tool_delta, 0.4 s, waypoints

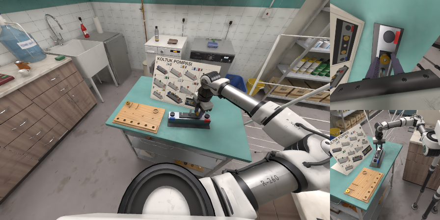R 194 495 409, 0 100 0, 33 0 -94, 33. Camera 1462, 0 75 66, 100 0 0

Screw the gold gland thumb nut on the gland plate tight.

R500500501500500391500
